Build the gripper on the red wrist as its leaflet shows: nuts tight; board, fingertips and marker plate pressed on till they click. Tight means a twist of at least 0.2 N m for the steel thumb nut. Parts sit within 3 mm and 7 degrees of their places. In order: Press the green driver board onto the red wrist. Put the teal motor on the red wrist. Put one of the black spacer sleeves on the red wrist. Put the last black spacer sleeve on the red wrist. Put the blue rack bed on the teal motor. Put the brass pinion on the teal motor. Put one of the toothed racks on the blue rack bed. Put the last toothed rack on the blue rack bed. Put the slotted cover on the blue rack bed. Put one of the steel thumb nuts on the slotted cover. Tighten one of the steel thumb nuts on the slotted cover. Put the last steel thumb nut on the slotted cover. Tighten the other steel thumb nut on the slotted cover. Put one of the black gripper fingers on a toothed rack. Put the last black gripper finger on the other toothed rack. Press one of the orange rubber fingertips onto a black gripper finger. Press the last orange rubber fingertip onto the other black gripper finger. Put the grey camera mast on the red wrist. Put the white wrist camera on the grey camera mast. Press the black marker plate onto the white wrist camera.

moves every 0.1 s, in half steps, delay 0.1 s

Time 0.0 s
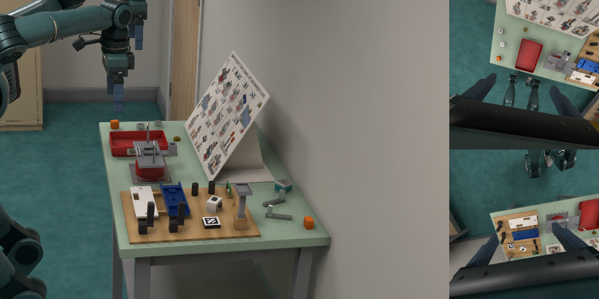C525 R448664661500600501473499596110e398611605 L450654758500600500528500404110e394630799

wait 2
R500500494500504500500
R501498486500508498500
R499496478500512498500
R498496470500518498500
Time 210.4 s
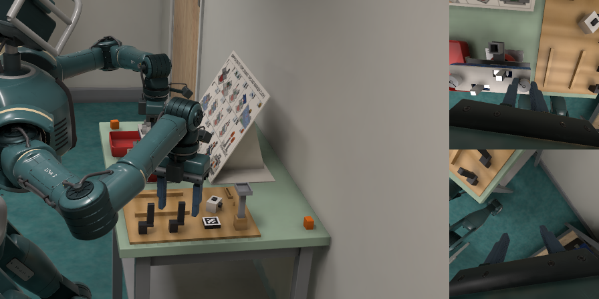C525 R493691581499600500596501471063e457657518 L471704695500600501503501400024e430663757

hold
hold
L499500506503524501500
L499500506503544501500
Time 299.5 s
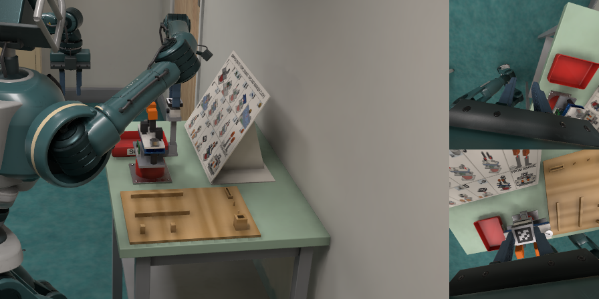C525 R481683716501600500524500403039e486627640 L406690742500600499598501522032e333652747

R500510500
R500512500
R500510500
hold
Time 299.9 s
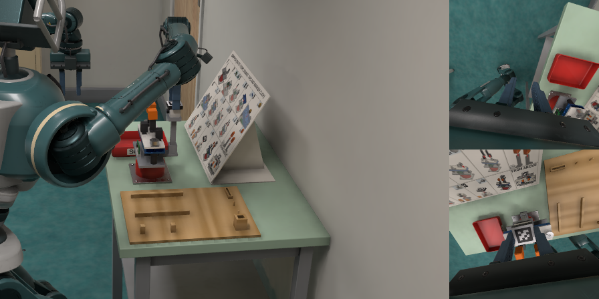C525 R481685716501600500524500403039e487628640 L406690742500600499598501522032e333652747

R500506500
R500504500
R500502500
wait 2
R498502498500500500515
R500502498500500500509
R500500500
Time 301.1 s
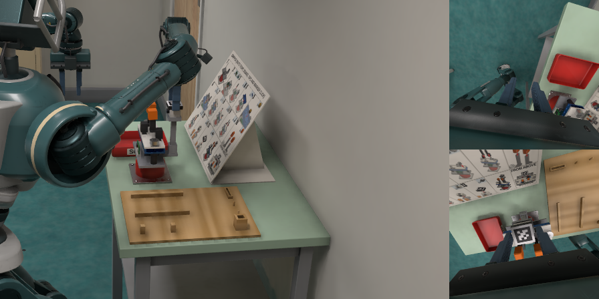C525 R481684715501600500524500403048e486627640 L406690742500600499598501522032e333652747

R524474425
R534490394
R537504382
R537512380
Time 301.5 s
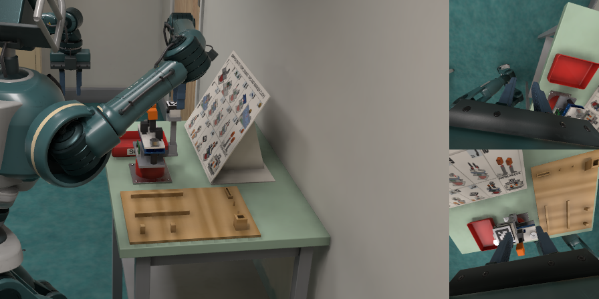C525 R486679701502600500524500403048e494621625 L406690742500600499598501522032e332652747

R537518378
R537520378498500502500
R537522378e523516381
R537522380
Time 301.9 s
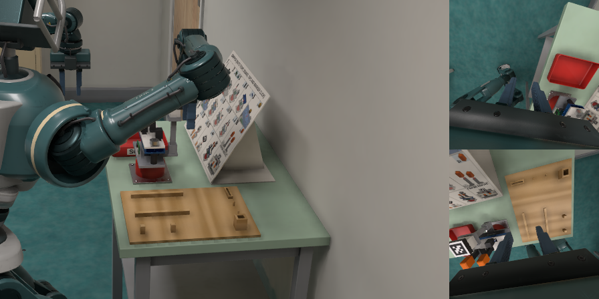C525 R494682675501600501524500403048e503622599 L406690742500600499598500522032e332653747

R537524380
R537524382
R538524386
R533520402
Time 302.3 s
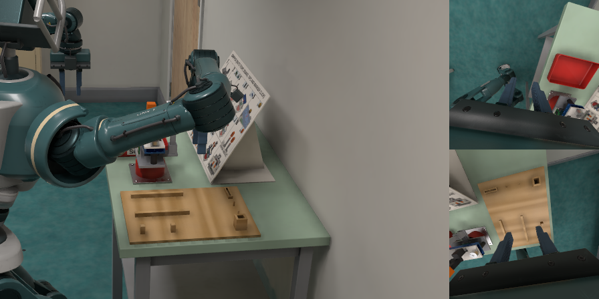C525 R502687649501600500524500403048e505630573 L406690742500600499598501522032e332653747

R522516427e486538431
R514508455498500500500e490524459
R507504480e495510482
hold
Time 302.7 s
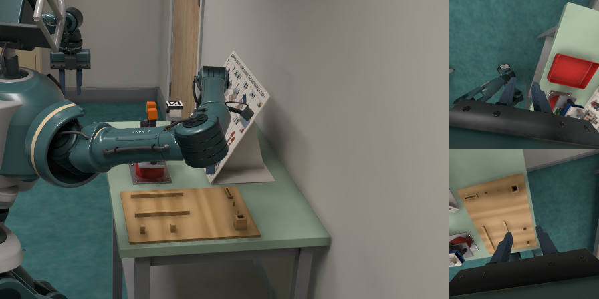C525 R507690632500600500524500403048e503639556 L406690742500600499598500522032e332652747

hold
hold
R500500500
hold
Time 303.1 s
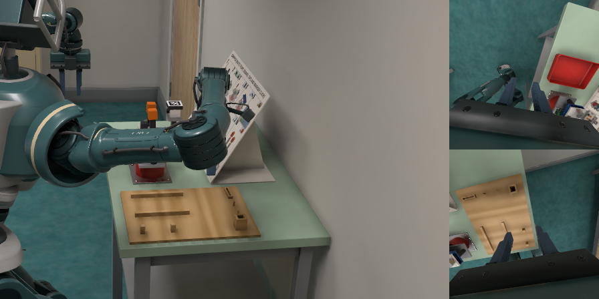C525 R508690632500600500524500403048e503639556 L406690742500600499598501522032e332652747

hold
hold
hold
hold
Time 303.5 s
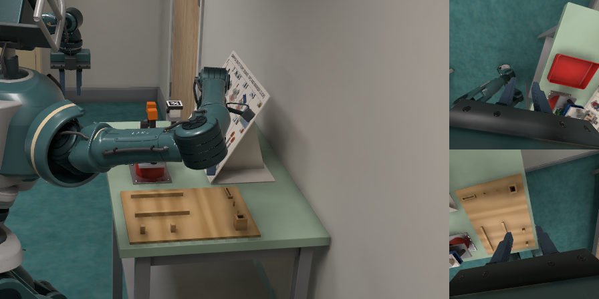C525 R508690632500600500524499403048e503639556 L406690742500600499598501522032e332652747

hold
hold
hold
hold
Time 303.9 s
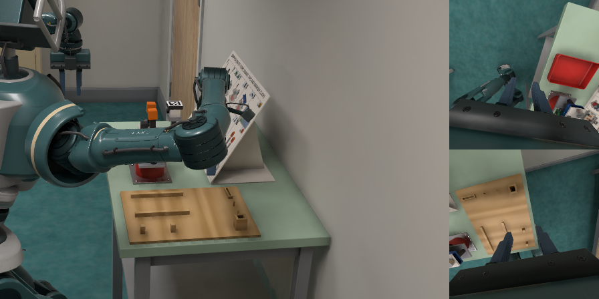C525 R508690632500600500524499403048e503639556 L406690742500600499598501522032e333652747

done
